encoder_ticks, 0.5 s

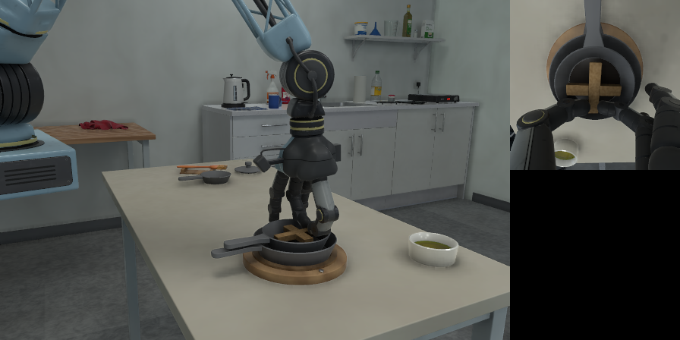R joints 59 34 18 114 -16 31 -106, 498 -422 58, 6 -1 -100, 26 97 0, 10, tips 0 -20 158, 30 95 176, 0 14 161, -30 95 176. Torso joints 481. Camera -24 -959 336, 58 78 -22, 81 -59 1
2724,2435,2253,3349,1869,2397,842,10,0,-20,158,30,95,176,0,14,161,-30,95,176,481

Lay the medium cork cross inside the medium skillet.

2722,2440,2250,3354,1866,2383,845,0,0,-14,155,30,94,176,0,5,155,-30,95,176,481
